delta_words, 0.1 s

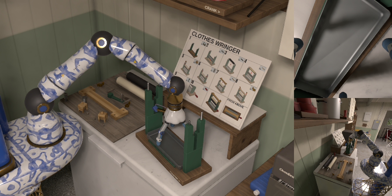R 106 1038 1243, 1 100 -1, 84 -1 53, 142, tips 0 -81 146, 69 40 147, -69 40 147. Base. Camera 1121, -1 56 83, 100 1 0

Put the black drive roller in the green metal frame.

R left 3 up 6 near 1 tipaway 0t500502501i499499500m501499500 B500500500
